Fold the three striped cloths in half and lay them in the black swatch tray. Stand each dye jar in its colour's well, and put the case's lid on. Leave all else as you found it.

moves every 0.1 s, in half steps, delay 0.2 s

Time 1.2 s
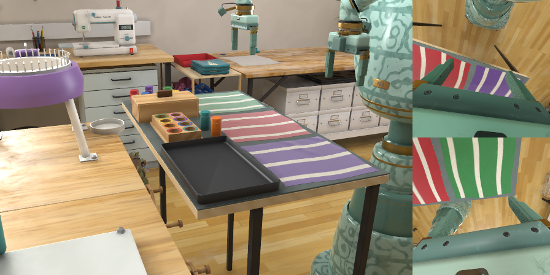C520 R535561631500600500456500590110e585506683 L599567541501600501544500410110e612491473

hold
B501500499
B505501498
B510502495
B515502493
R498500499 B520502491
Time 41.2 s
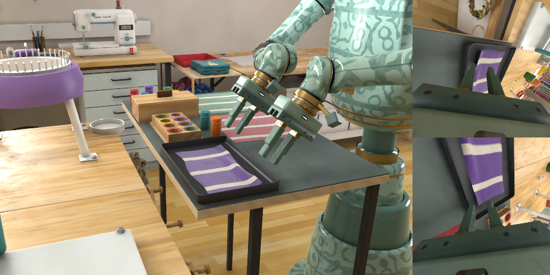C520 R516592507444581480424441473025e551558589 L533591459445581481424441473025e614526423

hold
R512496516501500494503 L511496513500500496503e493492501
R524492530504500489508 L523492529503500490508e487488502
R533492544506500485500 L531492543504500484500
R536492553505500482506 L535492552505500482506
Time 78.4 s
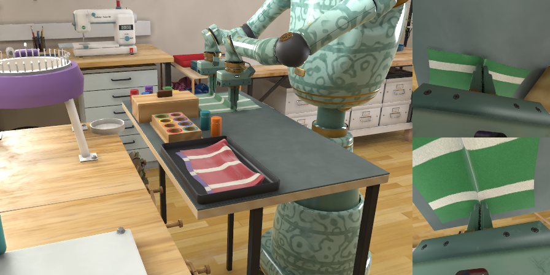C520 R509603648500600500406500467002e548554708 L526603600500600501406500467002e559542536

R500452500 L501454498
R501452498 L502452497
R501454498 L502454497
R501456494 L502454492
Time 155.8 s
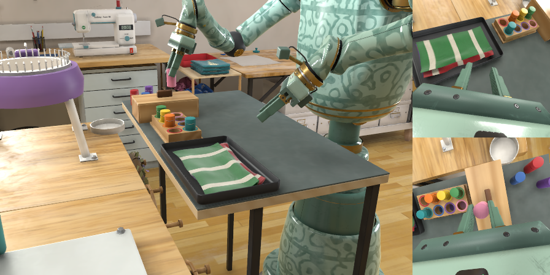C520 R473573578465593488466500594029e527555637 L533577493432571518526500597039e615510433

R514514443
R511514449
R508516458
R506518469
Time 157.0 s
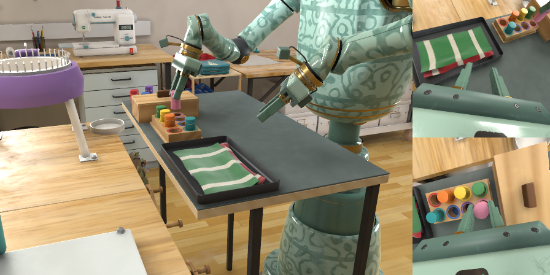C520 R476587561465593488466500594029e530560626 L533577493432571518526500597039e615510433

R502502501
hold
hold
R500504500
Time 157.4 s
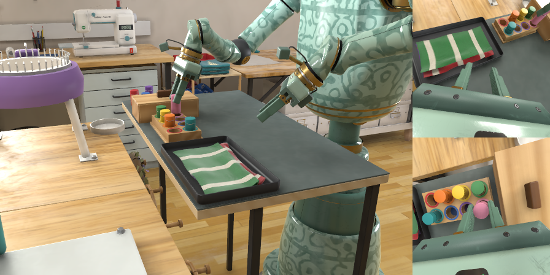C520 R476588561465593488466500594029e531560626 L533577493432571518526500597039e615510433

R498508499
R500512500
R500512500
R500512500
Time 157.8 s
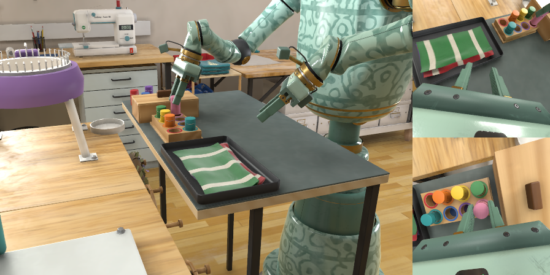C520 R476590561465593488466500594029e531560626 L533577493432571518526500597039e615510433

R502514501
R502516501
R500514500
R500512500
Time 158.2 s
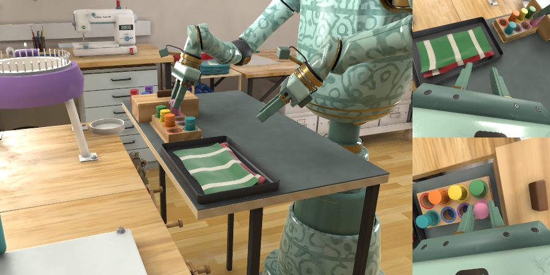C520 R476593561465593488466500594029e532561627 L533577493432571518526500597039e615510433

R503510499
R503506499
R500504500
hold
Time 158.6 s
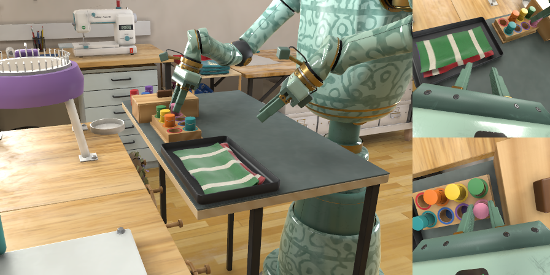C520 R476596561465593488466500594029e533562627 L533577493432571518526500597039e615510433

hold
R500498500500500500510
R500498500500500500506
hold
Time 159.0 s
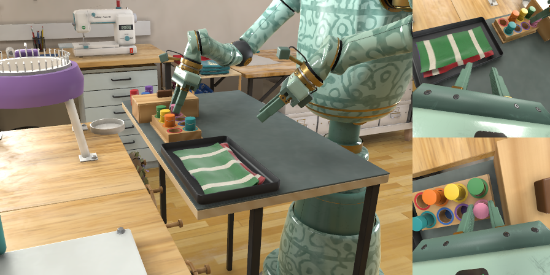C520 R476596561465593488466500594039e533562627 L533577493432571518526500597039e615510433

R502498501
R502494501
R502484501
R502474501
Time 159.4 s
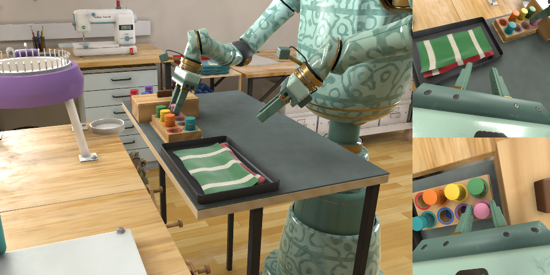C520 R476595561465593488466500594035e533562627 L533577493432571518526500597039e615510433

R503462502
R505456503
R503472502
hold
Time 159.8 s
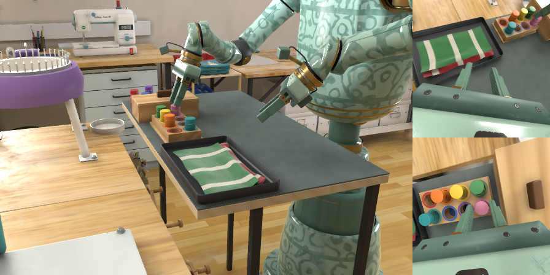C520 R476589561465593488466500594035e532561626 L533577493432571518526500597039e615510433

hold
hold
R497492510
R492484523500500500503
R488480533
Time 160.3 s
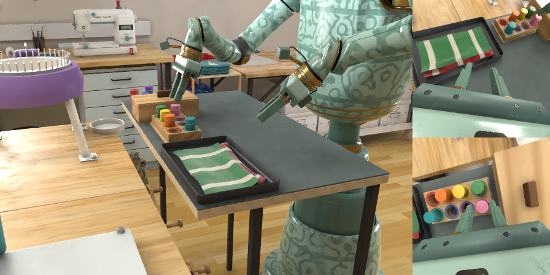C520 R476587562465593488466500594035e531560626 L533577493432571518526500597039e615510433

R487478539
R486478545
R484478548
R481480549
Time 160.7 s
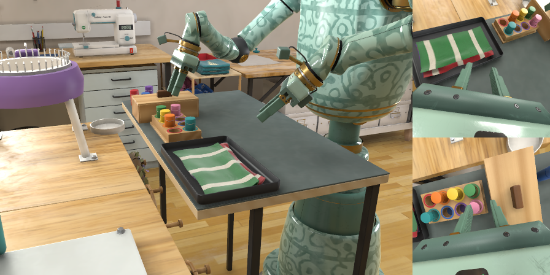C520 R474582569465593488466500594038e530558632 L533577493432571518526500597039e615510433

R480482551500500500503
R480486551
R481490549
R481496549
